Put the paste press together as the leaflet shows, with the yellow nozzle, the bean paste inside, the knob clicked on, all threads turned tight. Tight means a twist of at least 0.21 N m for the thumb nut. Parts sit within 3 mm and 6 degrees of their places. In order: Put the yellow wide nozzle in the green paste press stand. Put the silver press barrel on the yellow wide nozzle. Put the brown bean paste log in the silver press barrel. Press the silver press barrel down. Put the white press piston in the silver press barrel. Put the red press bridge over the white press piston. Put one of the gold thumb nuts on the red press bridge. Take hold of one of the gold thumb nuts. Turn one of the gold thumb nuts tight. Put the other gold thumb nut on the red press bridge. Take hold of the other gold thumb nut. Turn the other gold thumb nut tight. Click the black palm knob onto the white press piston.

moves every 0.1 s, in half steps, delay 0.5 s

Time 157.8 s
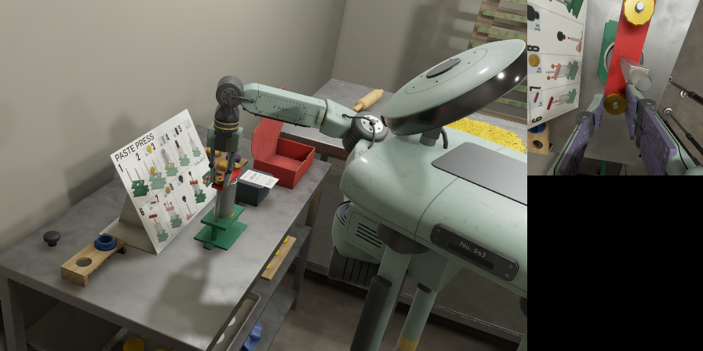C527 R490662555500600501593500463027e579617549

hold
hold
R499500498500498500510
hold
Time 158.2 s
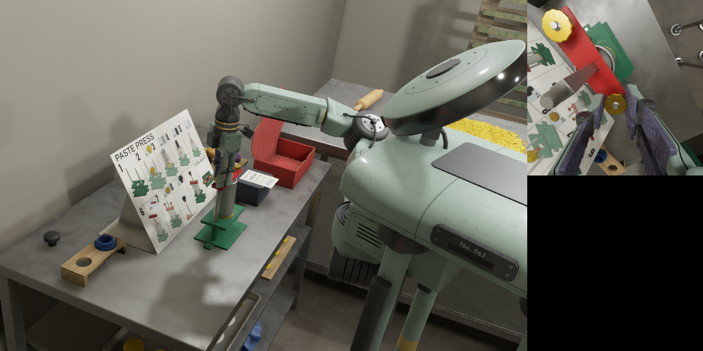C527 R490662555500600500542500409027e580614547

R499500498
hold
R500500500500496500500
R500500500500464500500
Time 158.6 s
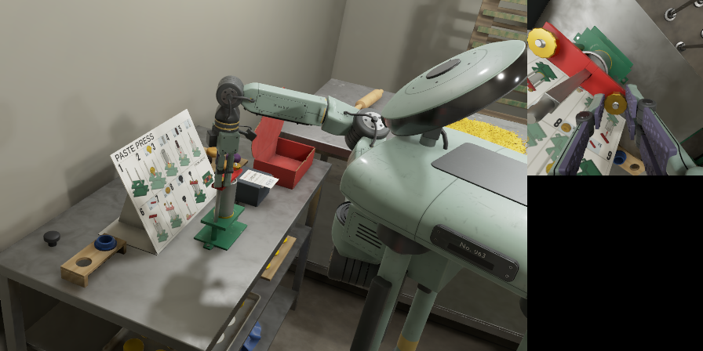C527 R490662555500600500536500407027e580613547

R500500500500422500500
R500500500500398500500
R500502500500392500500e491542519
R500500500500392500500
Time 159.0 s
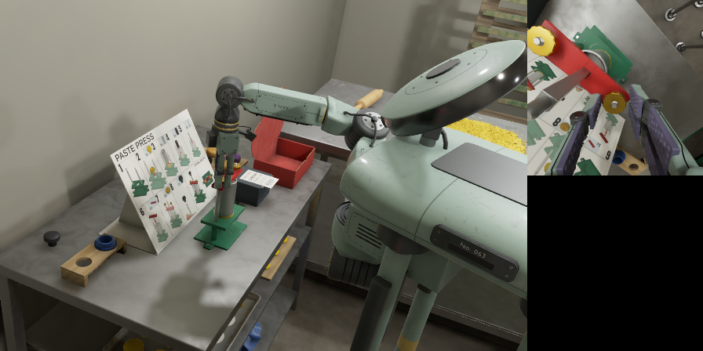C527 R490662554500600500537500407037e580613547

R500500500500392500500
R500500500500390500500
R500500500502394499500e497506503
R498502501502394499500
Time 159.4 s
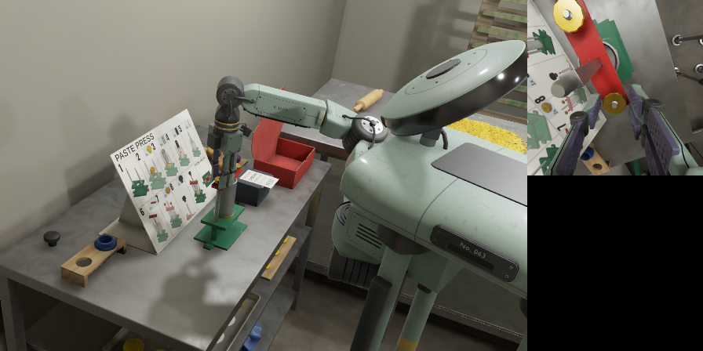C527 R490662554500600500582500442037e579620551

R500500500500394500500e499496498
R500500500500390500500e501496497
R503500501500392500500e502498499
R500500500500394500500e502496499
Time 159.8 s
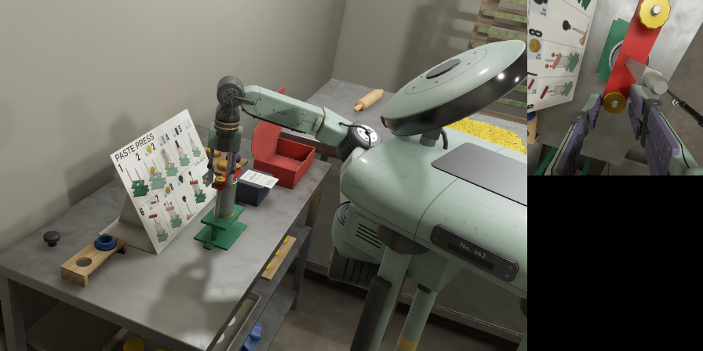C527 R490662554500600500598500519037e577625553

R500500500500394500500
R500500500500392500500e501496497
R500500500500392500500
R500500500500392500500e500500500
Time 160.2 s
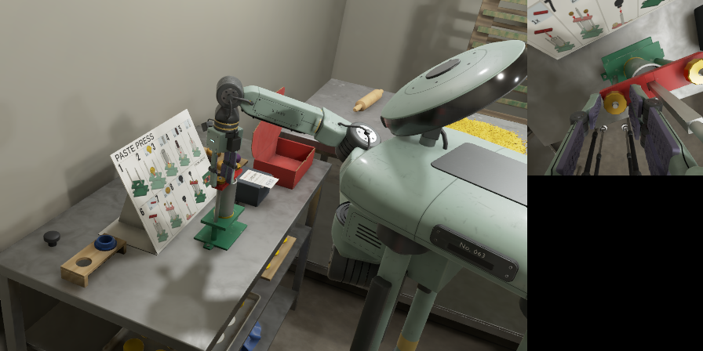C527 R490662554500600500554500584037e577625553

R500500500500392500500e502496499
R500500500500392500500
R500500500501392502500e504498499
R500502500500390500500
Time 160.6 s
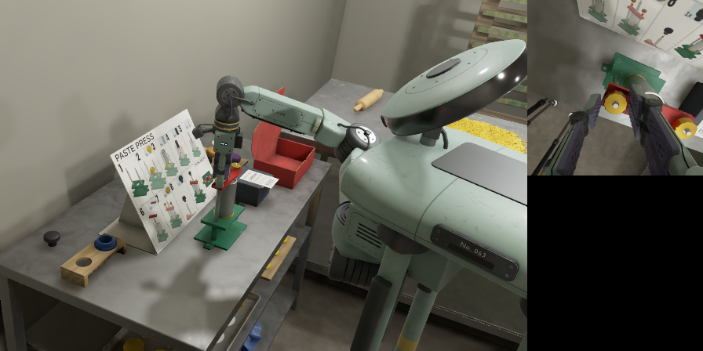C527 R490662555500600500478500598037e577625553

R500498500500394500500e503492497
R498500501500430500500e506484494
R501500502500470500500
hold
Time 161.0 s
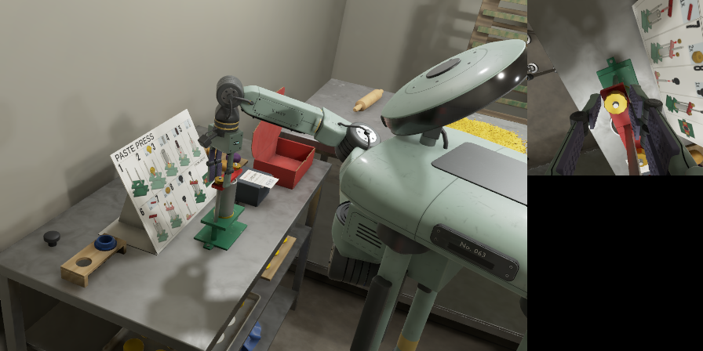C527 R490662554500600500415500553037e577626553

R499500498500500500487
hold
hold
hold
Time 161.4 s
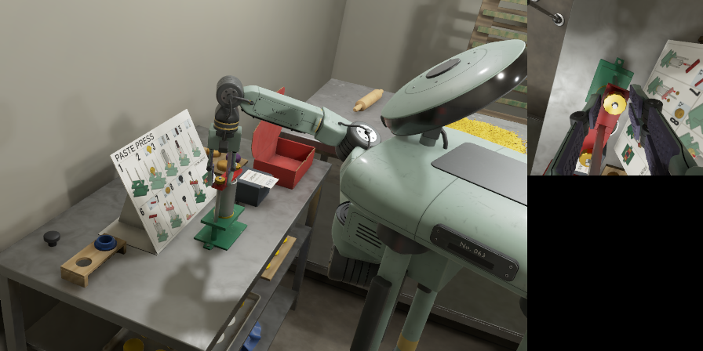C527 R490662555500600500400500493037e578624552

hold
hold
R501500502500504500495
R501500502500536500500
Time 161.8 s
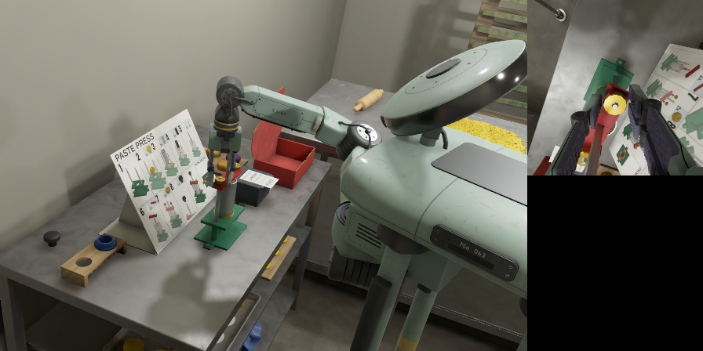C527 R490662554500600500400500492029e578624552

R500500500500576500500
R500500500500596500500
R500500500500604500500
R501500502500604500500
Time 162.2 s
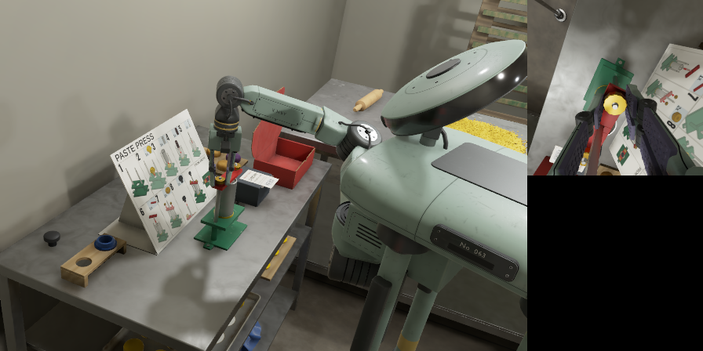C527 R490662554500600500400500493028e578624552

R503500501500606500500e500486494
R502500499500604500500e500502500
R500500500500604500500e499506503
R500500500499604498500e499504503
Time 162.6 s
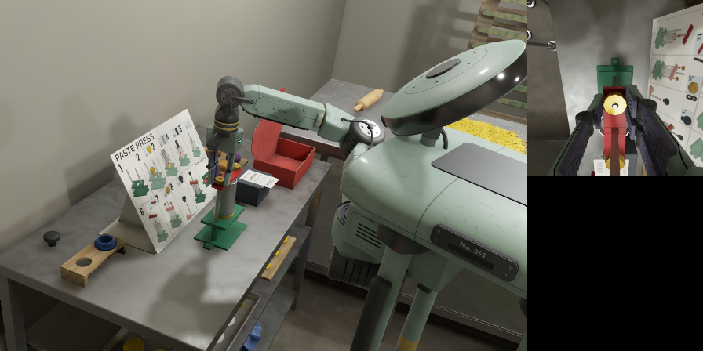C527 R490662554500600500416500554028e579618550

R500500500500604500500e499504503
R500500500500602500500
R500500500498604501500e500500500
R500500500498606501500e501502502
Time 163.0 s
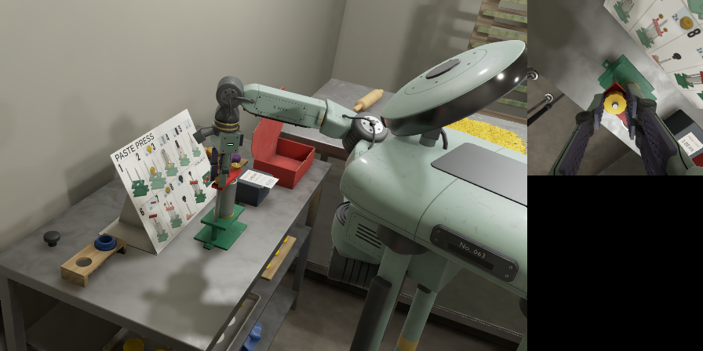C527 R490662555500600500478500598027e579617549

R500500500500604500500e499508504
R499500498500604500500
R499500498500600500500e500502500
R500500500500568500500e498514507
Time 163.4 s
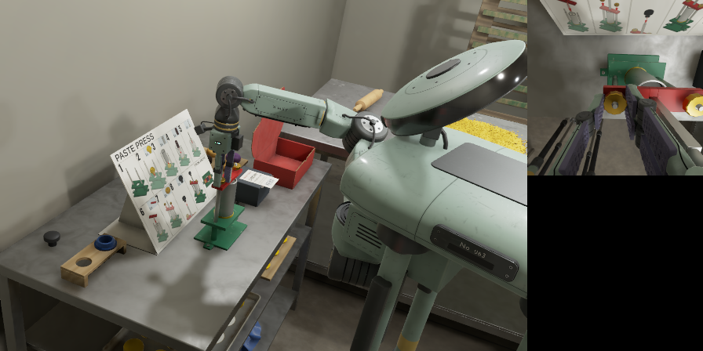C527 R490662555500600500552500585027e579616549

R500500500498530501500
hold
R499500498500500500500
R499500498500498500490
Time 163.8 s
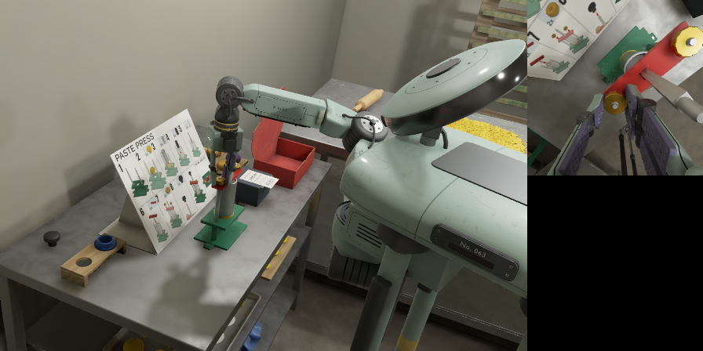C527 R490662555500600500597500525027e579616549

hold
hold
R500500500500500500500
R500500500500502500500
R499500498500518500500
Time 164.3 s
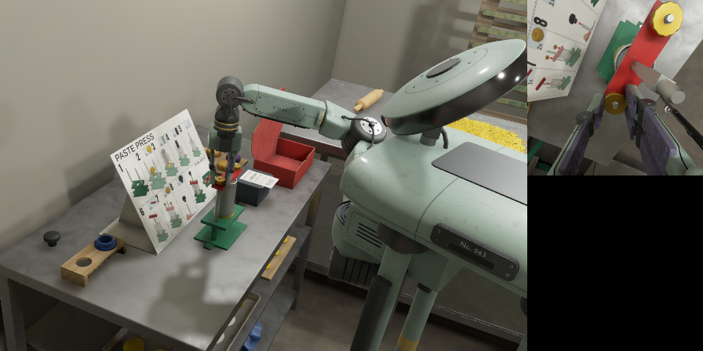C527 R490662555500600500599500512027e579618550

R499500498500536500500
R499500498500544500500
R499500498500546500500e499498498
R500500500500538500500e498518507
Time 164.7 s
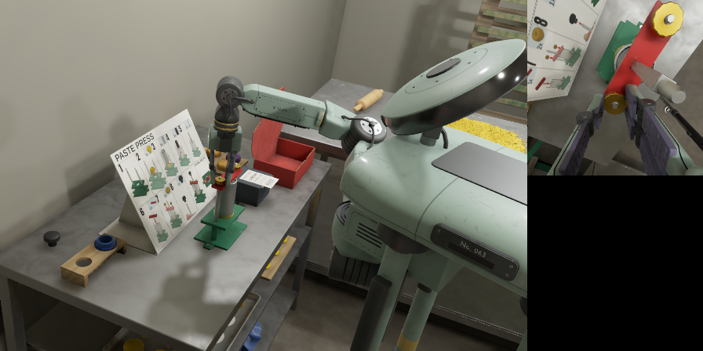C527 R490662555500600500599500513027e579618550

R500500500500532500500
R499500498500526500500
R499500498500522500500
R499500498500514500500
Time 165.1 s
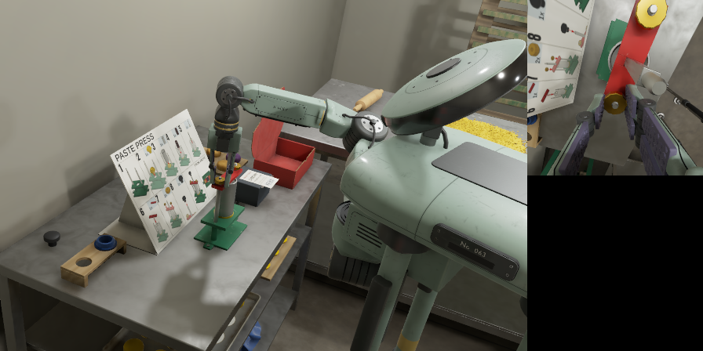C527 R490662555500600500599500487027e579616549

R500500500500510500500
hold
R500500500500504500500
hold
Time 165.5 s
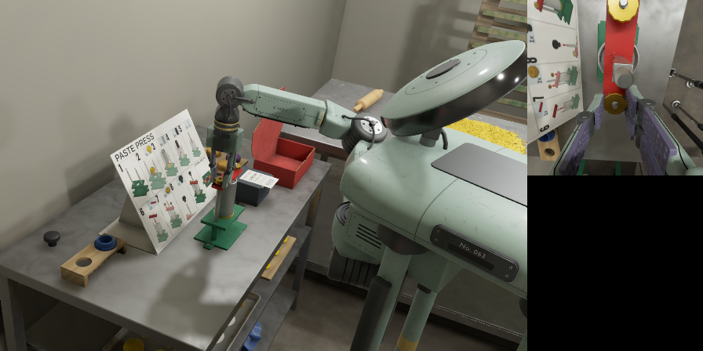C527 R490662555500600500594500466027e579616549

hold
R499500498500504500510
hold
hold
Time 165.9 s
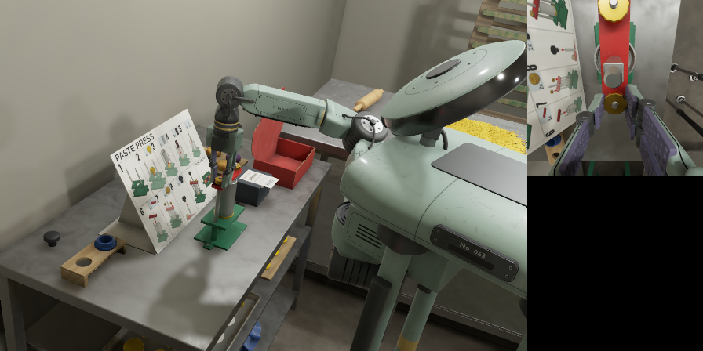C527 R490662555500600500592500461027e579616549

hold
hold
hold
R501482502
R499464498500498500500e495492497
